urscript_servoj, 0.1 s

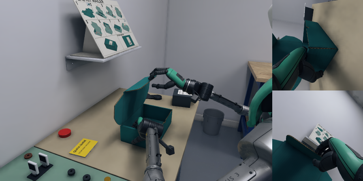R joints 24 24 -39 121 -36 -32 59, 548 -4 248, 86 31 -40, 36 16 92, 21, tips 15 32 123, 20 67 125, 4 68 126, -12 66 122, -28 70 109. L joints 40 57 -57 115 40 -35 -26, 520 135 35, 63 11 -77, -27 96 -9, 24, tips 14 -26 124, 20 -64 125, 4 -65 125, -13 -64 122, -28 -65 109. Torso joints 290. Base. Camera 66 636 521, 63 -69 -37, -74 -68 1
servoj([0.4257, 0.4262, -0.6772, 2.1082, -0.6300, -0.5622, 1.0285]) # right
rq_move(200) # right
set_thumb([0.015, 0.032, 0.123]) # right
set_index([0.020, 0.067, 0.125]) # right
set_middle([0.004, 0.068, 0.126]) # right
set_ring([-0.012, 0.066, 0.122]) # right
set_little([-0.028, 0.070, 0.109]) # right
servoj([0.7029, 0.9908, -0.9908, 2.0031, 0.6937, -0.6032, -0.4504]) # left
rq_move(192) # left
set_thumb([0.014, -0.026, 0.124]) # left
set_index([0.020, -0.064, 0.125]) # left
set_middle([0.004, -0.065, 0.125]) # left
set_ring([-0.013, -0.064, 0.122]) # left
set_little([-0.028, -0.065, 0.109]) # left
set_torso([0.290])
set_base([0.000, 0.000, 0.0000])

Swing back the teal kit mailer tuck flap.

servoj([0.5526, 0.7776, -0.7077, 2.1832, -0.2230, -0.4801, 0.9555]) # right
rq_move(145) # right
set_thumb([0.015, 0.020, 0.124]) # right
set_index([0.021, 0.077, 0.125]) # right
set_middle([0.004, 0.075, 0.125]) # right
set_ring([-0.012, 0.075, 0.121]) # right
set_little([-0.028, 0.078, 0.109]) # right
servoj([0.7907, 1.0279, -1.0105, 2.0002, 0.9377, -0.6213, -0.5458]) # left
rq_move(164) # left
set_thumb([0.015, -0.022, 0.124]) # left
set_index([0.020, -0.071, 0.125]) # left
set_middle([0.004, -0.070, 0.125]) # left
set_ring([-0.013, -0.072, 0.122]) # left
set_little([-0.028, -0.074, 0.109]) # left
set_base([0.000, 0.000, 0.0001])
